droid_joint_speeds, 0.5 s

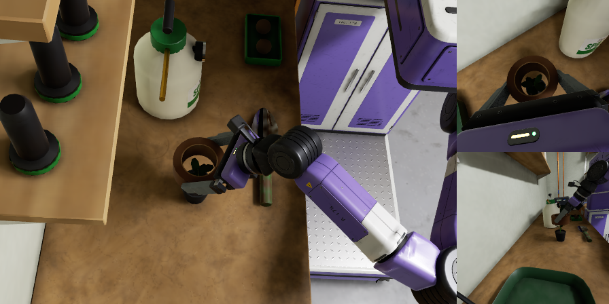R joints 15 91 79 117 99 61 -24, 405 -563 160, -24 -59 -77, -93 38 0, 108. Torso joints 370. Camera 898 -601 1157, -47 8 -88, -2 99 10

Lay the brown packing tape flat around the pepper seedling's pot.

[-0.01, -0.06, 0.08, 0.02, 0.10, -0.04, -0.02, 0.19, 0.000]
